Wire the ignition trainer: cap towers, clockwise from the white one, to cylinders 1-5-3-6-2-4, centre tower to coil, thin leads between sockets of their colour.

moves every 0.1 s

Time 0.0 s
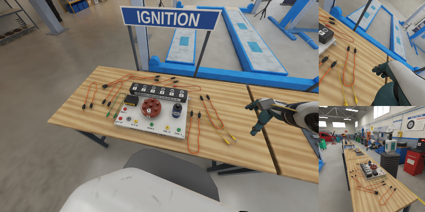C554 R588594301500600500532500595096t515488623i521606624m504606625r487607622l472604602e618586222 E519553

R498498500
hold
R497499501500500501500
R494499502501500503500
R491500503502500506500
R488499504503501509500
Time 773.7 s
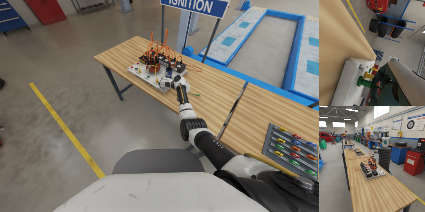C556 R508650411491546589400499491000t515542603i519555609m507545563r490543556l478542551e536611295 E499555

R499528490
R497521485t506512495i505480485
R498520483
R500520482
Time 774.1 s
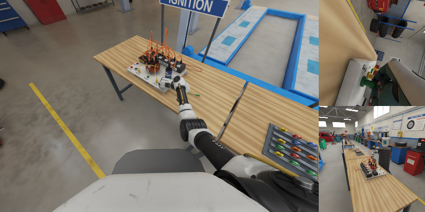C556 R508652410492546588400500491000t512543602i518553611m507545562r490543556l478542551e535611293 E499555

R501520483
R501520485t507513493i505479482
R500520487
R500520487
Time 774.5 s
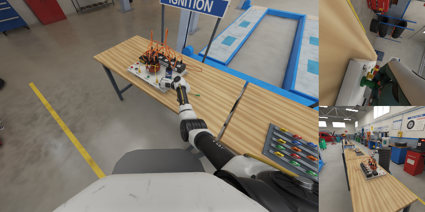C556 R508652410492546588400500491000t512543602i518553611m507545562r490543556l478542551e536611293 E499555

hold
hold
R499510492t507510495i504482484m500500501r500500501l500500501
R498501497t506501501i502494491m500498504r501498503
R498499498t505490505i500508496m500499506r500498505l501498505
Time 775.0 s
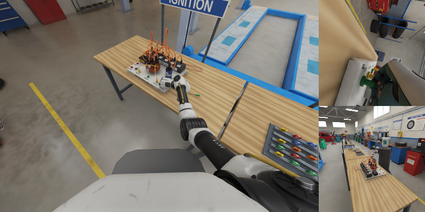C556 R508652410491548587400500490000t514543602i519553610m507545563r490542557l478542551e536610294 E499555

Rt504485504i499513497m500498509r500498508l501497507
R497500493t503485504i499513498m500498509r500499507l501498506
R495500492t500492501i499508498m499500510l500499504
R495500495i499504499m499502509r500500502
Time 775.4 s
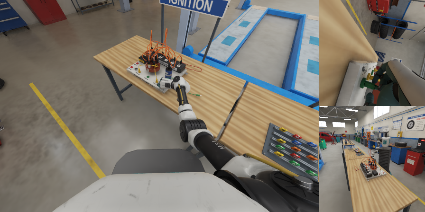C556 R508652409491549587401500490011t518528607i518566607m507542571r490540565l479539558e535611293 E499555

Ri500499500m500502503
Rm500501501
hold
R499498500t500501500
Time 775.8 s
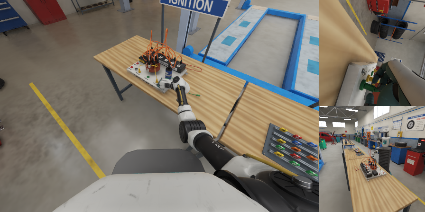C556 R507652408491548587401500490013t517527607i518567607m506544575r490540566l478539559e535612292 E499555

Rm500500499
Rt500504500i500496501
Rt500504500
Ri500495500
Rt500502500i501494500
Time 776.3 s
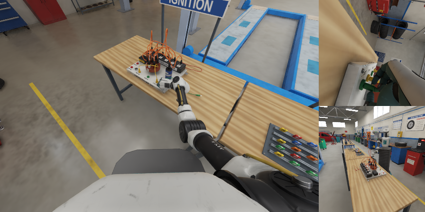C556 R507652408491548587401500490008t517531607i518564608m506544574r490540566l478539559e535612292 E499555

Rt500502500i501494500
Rt500498500i501495500
Rt500497499i500494499
Rt501504497i501494496m500500499r500500499
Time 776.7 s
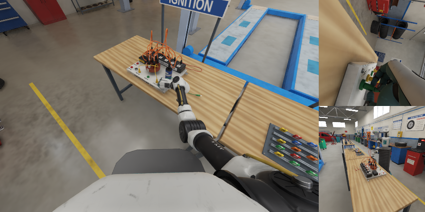C556 R507652408491548587401500490005t517531607i518558609m506544574r490540566l478539559e535612292 E499555

Rt501511495i502490494m500500497r500500497l501501498
Rt502516493i503487491
Ri503487492m500500497r500500497l501501497
Rt501510496i502490495m500500497r500500497
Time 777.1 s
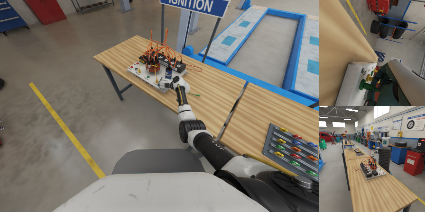C556 R507652408491548587401500490001t518534605i519556607m506544572r490540563l479540557e535612292 E499555

Rt500506498i501493497m500500497l501500498
Rm500500497r500500497l500500498
Rt500507497i501492496m500500497l500500498
Rt501506497m500500497r500501497l500500498
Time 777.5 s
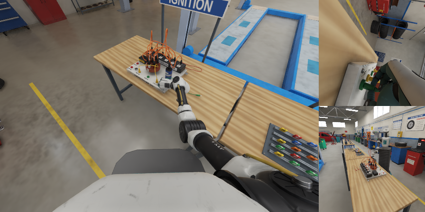C556 R507652408491548587401500490002t517534606i518557608m506544567r490540560l479540554e535612292 E499555

Rm500500497r500501497l500501498
Rm500500497l500501498
Rr500501498l500501498
hold
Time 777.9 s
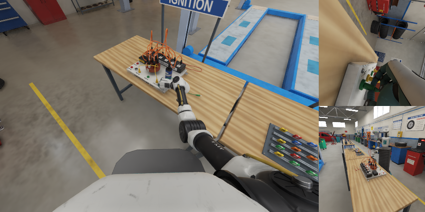C556 R507652408491548587401500490002t518534606i518557608m506544564r490541557l478541552e535612292 E499555

Rm500501499r500501499l500501499
hold
R499498499
R499497499r499502500
hold
R499496499
R499495499
Rt500507496
Rt500509496i502490495
Rt500510495i502489494
Rt500512494i502487493
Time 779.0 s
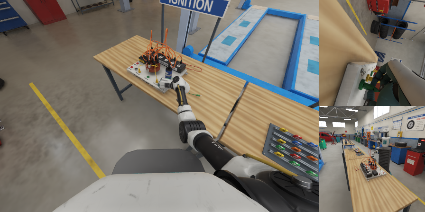C556 R507652408491548587401500490002t518534606i518557608m506545563r490543556l478542551e534612291 E499555

Rt501513492i503486491
Rt500507497i501493496
R500498498t499500500i498498499
Rt499497500i499502500
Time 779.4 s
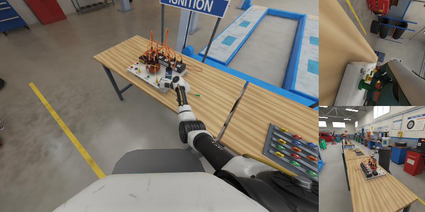C556 R507652408491548587401500490002t519534606i519557608m506545563r490543556l478542551e534612291 E499555

R499498498t500496500i499504500
Rt499491500i498511499m500499503r500499502l500499501
Ri498511498m500499507r500498506l500500503
Rt499497500i499506499m500498507r500499504l500499504
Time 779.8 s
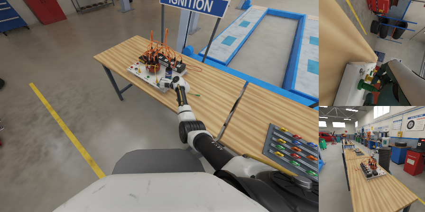C556 R507651408491548587401500490015t518526607i517566608m506544566r490542558l478541552e534612292 E499555

Rm500499507r501497504l501497504
Rt500502500m500500505r500499504l501498505
R500497493r500499504
R501493482
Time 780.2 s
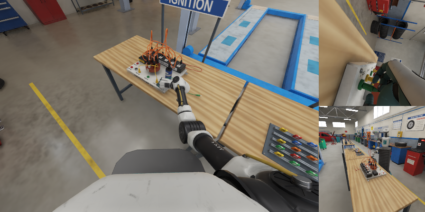C556 R507651407491548587401500490014t518526607i517568607m506543573r490540564l478539558e534613291 E499555

R508489473499499500500r500500502l500500502
R521486468m500500501
R536485468498498500500
R546485472496497501500
